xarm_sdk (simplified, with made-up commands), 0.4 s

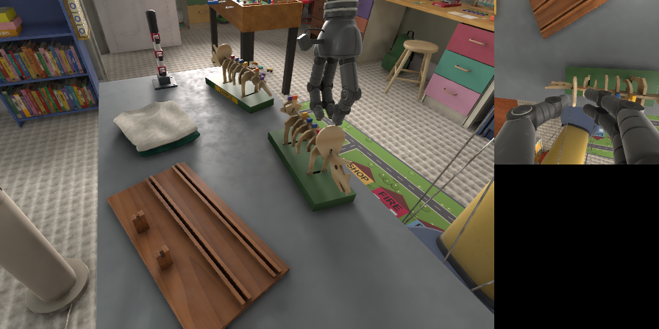R 624 -128 200, -1 30 -95, 7 -95 -30, 24, tips 0 -24 176, 15 23 178, -15 22 178. Camera 913 324 500, -17 -72 -67, -98 21 2
arm.set_servo_cartesian([624.4, -128.3, 200.1, -162.8, -0.9, 3.9])
arm.set_gripper_position(133)
arm.move_thumb(0.0, -23.9, 176.3)
arm.move_index(15.2, 22.6, 177.9)
arm.move_middle(-15.2, 22.3, 178.0)

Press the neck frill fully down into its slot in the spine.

arm.set_servo_cartesian([624.6, -124.2, 192.3, -162.7, -0.9, 4.0])
arm.set_gripper_position(94)
arm.move_thumb(0.0, -18.0, 175.3)
arm.move_index(15.2, 17.6, 176.9)
arm.move_middle(-15.2, 17.3, 177.0)
